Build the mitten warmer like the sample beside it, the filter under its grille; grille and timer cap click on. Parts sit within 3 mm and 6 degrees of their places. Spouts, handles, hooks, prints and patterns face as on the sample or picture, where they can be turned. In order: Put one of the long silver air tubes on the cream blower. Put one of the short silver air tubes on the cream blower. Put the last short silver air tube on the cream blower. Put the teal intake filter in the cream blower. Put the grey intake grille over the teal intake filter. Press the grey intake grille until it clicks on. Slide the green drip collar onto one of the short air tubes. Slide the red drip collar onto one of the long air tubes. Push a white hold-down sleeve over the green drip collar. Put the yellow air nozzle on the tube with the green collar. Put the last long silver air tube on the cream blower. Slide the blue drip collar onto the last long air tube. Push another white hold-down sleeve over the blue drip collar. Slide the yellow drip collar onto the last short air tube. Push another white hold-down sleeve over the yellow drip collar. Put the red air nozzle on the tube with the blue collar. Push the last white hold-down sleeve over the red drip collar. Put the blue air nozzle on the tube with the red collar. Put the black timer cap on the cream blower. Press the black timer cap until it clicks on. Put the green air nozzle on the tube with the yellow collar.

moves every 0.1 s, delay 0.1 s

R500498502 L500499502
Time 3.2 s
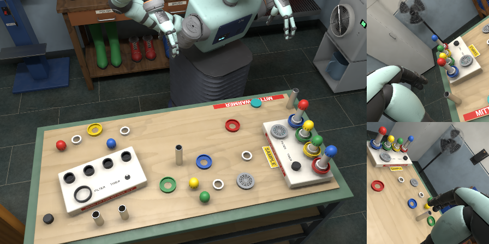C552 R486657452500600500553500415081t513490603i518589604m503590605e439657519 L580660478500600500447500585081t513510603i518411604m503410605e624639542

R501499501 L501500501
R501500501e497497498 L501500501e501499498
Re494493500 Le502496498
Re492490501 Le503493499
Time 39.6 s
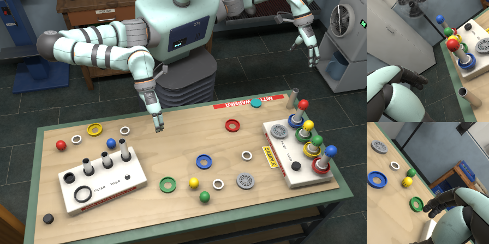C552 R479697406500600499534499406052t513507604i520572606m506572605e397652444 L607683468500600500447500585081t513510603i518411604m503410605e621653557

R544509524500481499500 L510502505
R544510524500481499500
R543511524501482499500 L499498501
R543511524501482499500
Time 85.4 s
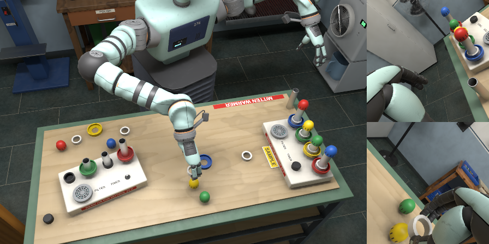C552 R503710369500600498524498403029t513518604i520559605m506560605e430652423 L612684471500600500447500585081t513510603i518411604m503410605e621654561

R450486505500511501500
R450487506500511501500
R449488505499511501500
R449489505499511501500
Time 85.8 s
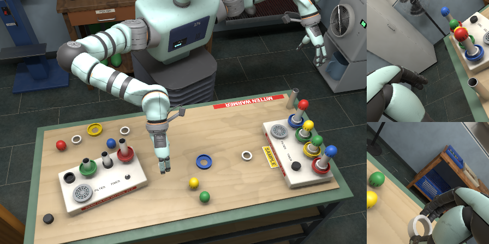C552 R481704371499600497509498400029t513518604i520559605m506560605e414650431 L612684471500600500447500585081t513510603i518411604m503410605e621654561

R449490505500511501500
R449490505500511501500
R449491505499510502500
R449492505499510502500
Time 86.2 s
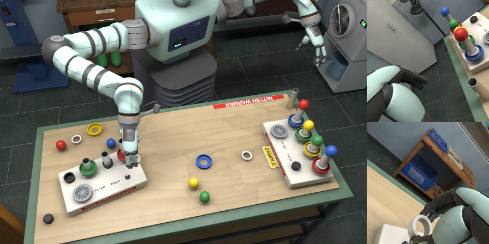C552 R459700372498600496492496400029t513518604i520559605m506560605e400653441 L612684470500600500447500585081t513510603i518411604m503410605e621654561

R449494506500510501500
R449497506500509501500
R452501505499508501500
R458506505499507501500e486511519
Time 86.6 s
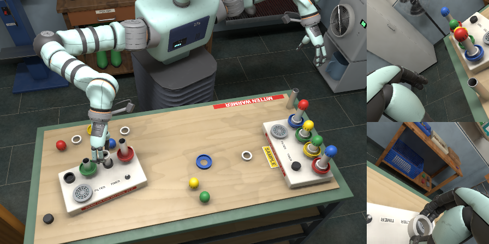C552 R436698374496600496478495403029t513518604i520559605m506560605e389657452 L612684470500600500447500585081t513510603i518411604m503410605e621654561

R471509504500505501500
R485510502500503501500
R494506501
R499501501
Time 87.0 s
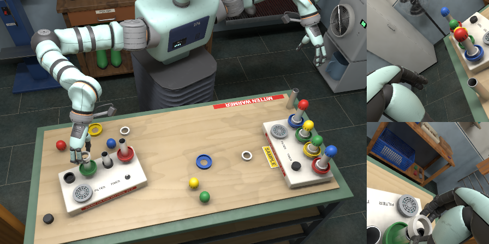C552 R422702375495600496470494405029t513518604i520559605m506560605e384660459 L612684470500600500447500585081t513510603i518411604m503410605e621654561

hold
hold
R501502502t503519495i499490498m499490497
R502506502t503521494i499489497
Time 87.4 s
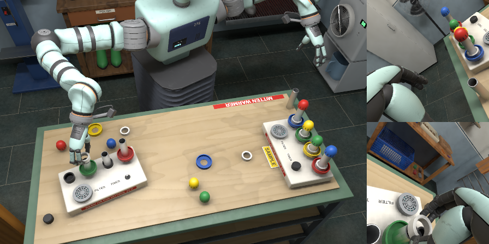C552 R422703375495600496470494405029t513518604i520559605m506560605e384660459 L612684470500600500447500585081t513510603i518411604m503410605e621654561

R501507502500500501500t503522494m499490496
R500509501
R499514500
R499520500
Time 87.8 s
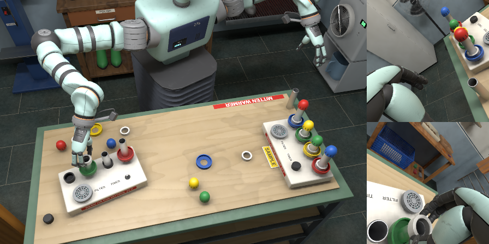C552 R422707375494600496470494405028t514518604i520559605m505559604e385660459 L612684470500600500447500585081t513510603i518411604m503410605e621654561

R499520501
R499516501t501517496i499492498m500493498
R499509501t500505499i500497499m500497499
Rt500499500i500501500m500500501
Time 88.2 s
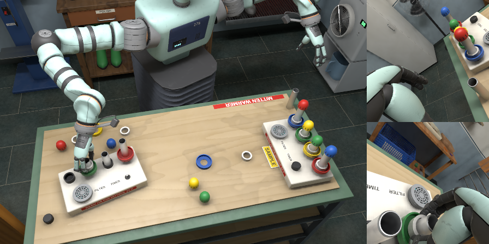C552 R422715375494600496470494405029t513518604i520559605m505560604e385660458 L612684470500600500447500585081t513510603i518411604m503410605e621654561

Rt500498500i500501500m500501500
Ri500502500m500501500
Rt500498500i500502500m500502500
Rt500498500i500502500m500502500
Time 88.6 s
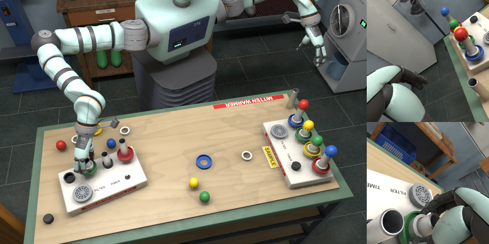C552 R422715375494600496470494405033t513516604i521561605m505562605e385660458 L612684470500600500447500585081t513510603i518411604m503410605e621654561

Rt500497500i500502500
R500497501
R500491501t501498500m500499500
R499485502t500499500m500499500
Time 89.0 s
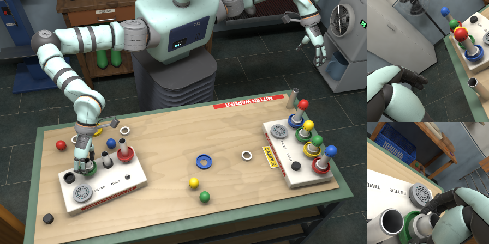C552 R422715375494600496470494405037t513514604i521563605m505563605e385660458 L612684470500600500447500585081t513510603i518411604m503410605e621654561

R500488502t500501500m501500500
Rt499501500i499501500m500501500
hold
R500498501t499503500i499497500m500498500
Rt500505500i500496500m500496500
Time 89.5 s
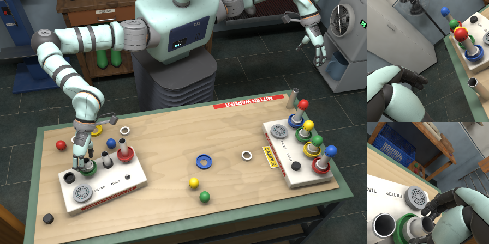C552 R422711376494600496470494405037t513514604i520564605m505563605e385660458 L612684470500600500447500585081t513510603i518411604m503410605e621654561

Rt500505500i500496500
Rt500504500i500496500m500496500
Rt500504500i500496500m500496500
Rt500504500
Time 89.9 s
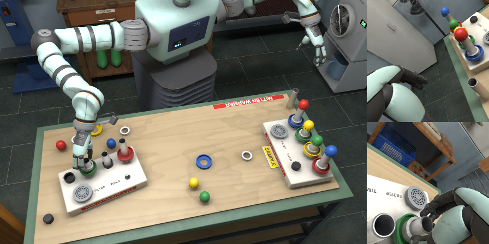C552 R422711376494600496470494405027t513519604i520559605m505559605e385660459 L612684470500600500447500585081t513510603i518411604m503410605e621654561

Rt500505499m500499500
Rt500501500m500499500
R500499501t500504499i500498500m500498500
R500503501t501512497i499494499m500495499
R499508501t502519494i499490498m500491497
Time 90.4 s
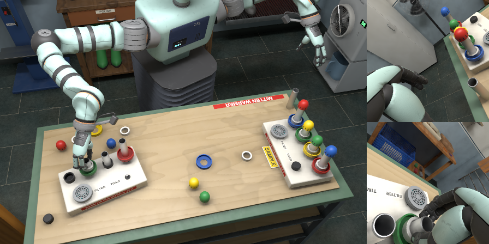C552 R422711376494600496470494405021t513523604i520556605m505556605e385660458 L612684470500600500447500585081t513510603i518411604m503410605e621654561

R499511501t502518494i499491497
R499513500t501510497i499495498m500495498
R499511500t500507498i499496499m500496499
Rt501505499i499497499m500497499
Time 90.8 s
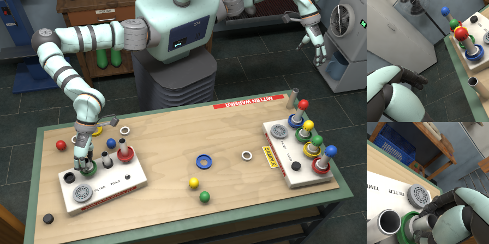C552 R422714376494600495470493405016t513526603i520555605m505555604e385659458 L612684471500600500447500585081t513510603i518411604m503410605e621654561

Rt501506499m500495499
Rt502509498i499495499m500493498
Rt501508498m500494498
R499502500t500503500i500498500m500498500
R499499500t500499500i500501500m500501500
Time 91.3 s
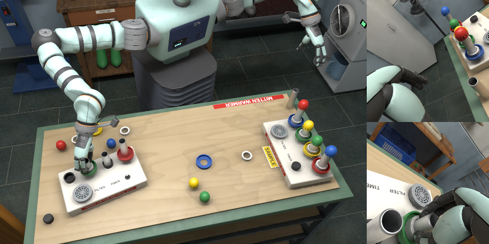C552 R422715376494600495470493405017t512526603i520555604m505556605e385659458 L613684471500600500447500585081t513510603i518411604m503410605e621654561

R499499501t500499500m500502500
Rt500498500i500502500m500502500
Ri500502500
R499497501t500498500i500503500m500502500e500502499
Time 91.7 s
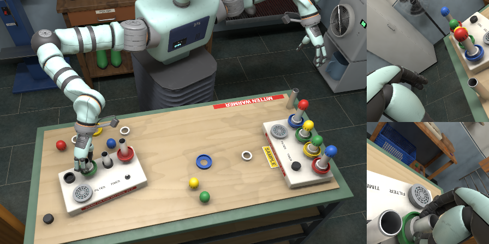C552 R422714375494600496470494405020t512524604i520556605m505558605e385660458 L612684470500600500447500585081t513510603i518411604m503410605e621654561

R499490501t501490500i500510500m500508500e499504500
R501481501t501487500i500510500m500509500
R507471500t500490501i500508501
R516466499500499500500t500497500i500501500m501501500
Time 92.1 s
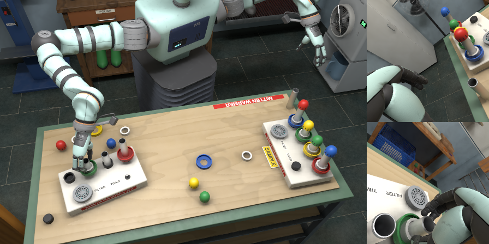C552 R422711375494600496470494405035t513516604i520565605m505564605e385661458 L612684470500600500447500585081t513510603i518411604m503410605e621654561

R531471498500498499500t500499500i500499500m501500500
R544481496500498499500i500499500
R551492495501498499500
R553500495501497499500
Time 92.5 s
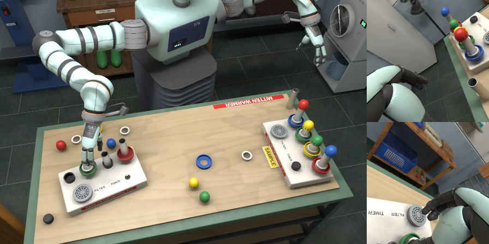C552 R435699374495600496472494404041t513512604i520566605m506566605e390657451 L612684471500600500447500585081t513510603i518411604m503410605e621654561

R553505495501497499500
R552508496501497499500
R551510496500496498500e536491473
R550511495500496498500e539491475
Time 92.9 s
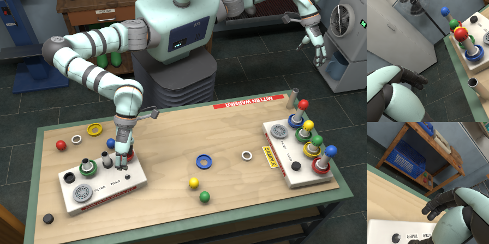C552 R459701371496600498476497403042t513512604i520566605m506566605e403652438 L612684470500600500447500585081t513510603i518411604m503410605e621654561

R550512495501497499500
R550513495501497498500
R551514495500497498500
R550515496500497499500
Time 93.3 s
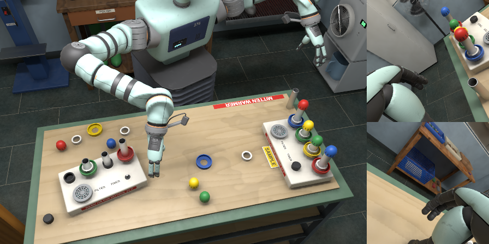C552 R482708369498600499481499402042t513512604i520566605m506566605e421650427 L612684470500600500447500585081t513510603i518411604m503410605e621654561

R547517496500497499500
R542518496500497498500
R527517498500498498500
R513514499
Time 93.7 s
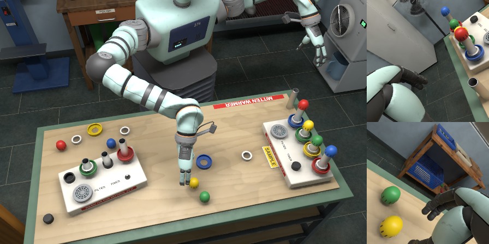C552 R503716366499600500485500401042t513512604i520566605m506566605e440653420 L612684470500600500447500585081t513510603i518411604m503410605e621654561

R504507500
hold
R499499501500499500500
hold
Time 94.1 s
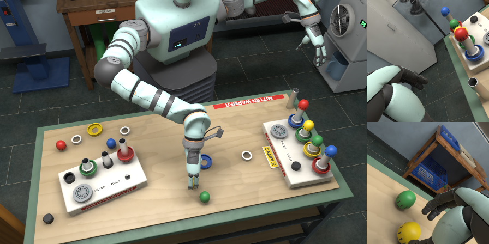C552 R507720366500600500486500401042t513512604i520566605m506566605e444655419 L612684471500600500447500585081t513510603i518411604m503410605e621654561

hold
hold
hold
R498498501
R498498500
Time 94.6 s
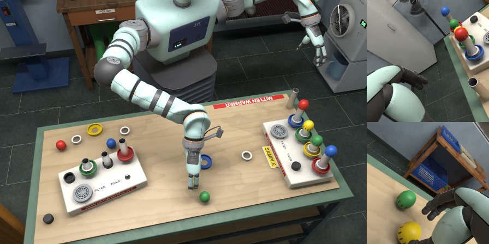C552 R507720366500600500486500401042t513512604i520566605m506566605e444656419 L612684471500600500447500585081t513510603i518411604m503410605e621654561

hold
R499499501
hold
hold
R500505502
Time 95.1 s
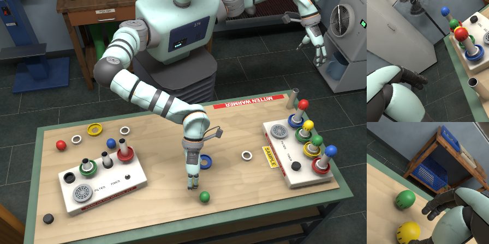C552 R507720366500600500486500401042t513512604i520566605m506566605e443656419 L612684471500600500447500585081t513510603i518411604m503410605e621654561

R500513503t500503500i500497500m500498500
R500515502t500505500i500495500m500495500
R500513501i500495500e507505498
R499508501t500504500i500495500m500495500
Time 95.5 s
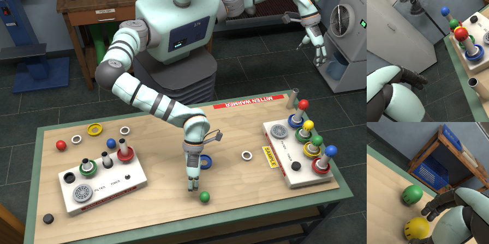C552 R507726366500600500486500401035t513515604i520563605m506563605e444658419 L612684470500600500447500585081t513510603i518411604m503410605e621654561

Rt500503500i500495500m500496500
Rt500503500i500495500m500496500
Rt500500501i500495500m500495500
Ri500499500m499500500
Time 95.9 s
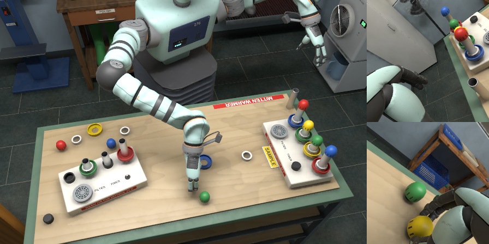C552 R507728366500600500486500401029t513517604i520558605m506559605e445658419 L612684471500600500447500585081t513510603i518411604m503410605e621654561

Rt500508499i500498499m499498499
R499497501t501516496i499496498m500496498
R496492501t502518495i499493498m500493497
R491485502i499492498
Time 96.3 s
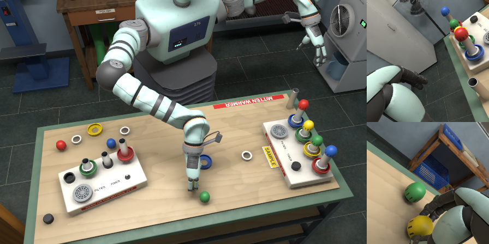C552 R507727366500600500486500401026t513519604i520558605m505558605e445658419 L612684470500600500447500585081t513510603i518411604m503410605e621654561

R479479503499501500500t501516496i499490498m500491497
R467476504
R458476505500501500500
R454478506500501501500
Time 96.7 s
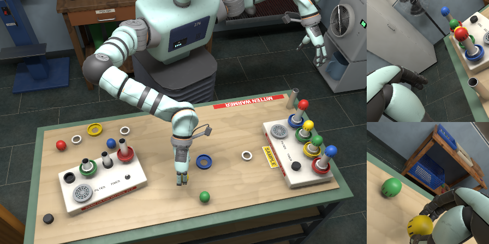C552 R496718367500600499485499401025t513520604i520557605m506557605e435654421 L612684471500600500447500585081t513510603i518411604m503410605e621654561

R453479506500502501500
R454479506500502501500
R454478506
R453479506499501501500
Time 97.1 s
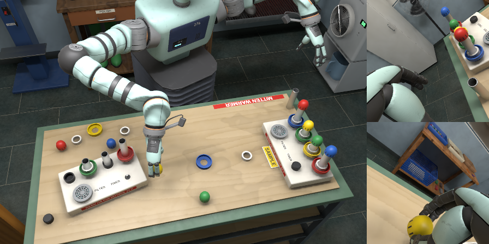C552 R475709370499600499483498401025t513519604i520557605m506557605e417651429 L612684470500600500447500585081t513510603i518411604m503410605e621654561

R452480506499502501500
R452481506500502501500
R453481506500502501500
R453482506
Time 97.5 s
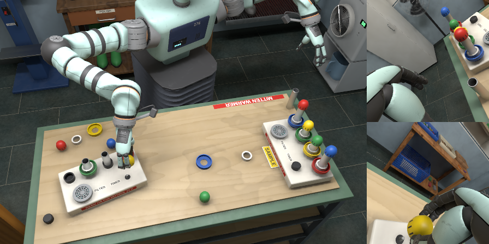C552 R454701372499600497481497402025t513519604i520557605m506557605e400653440 L612684471500600500447500585081t513510603i518411604m503410605e621654561

R452485506500501501500
R452488506499502501500
R454495505e482512523
R458501505500501501500e485513520
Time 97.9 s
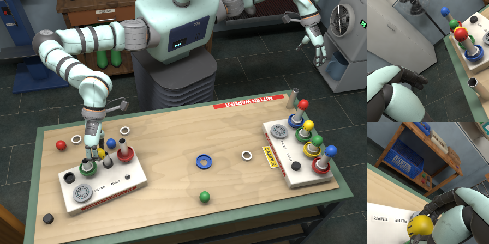C552 R432695374498600496479496402025t513519604i520557605m506557605e389657453 L612684470500600500447500585081t513510603i518411604m503410605e621654561

R472507504500501501500
R486510503
R495506502
hold
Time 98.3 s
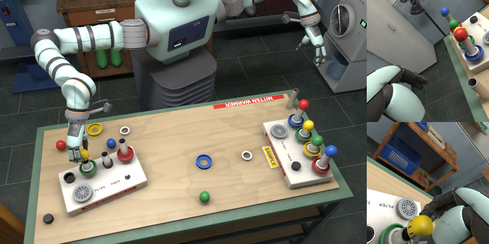C552 R422699375497600496478496403025t513519604i520557605m506557605e384661460 L612684470500600500447500585081t513510603i518411604m503410605e621654561

R500498501
hold
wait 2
R501498501
R502498502
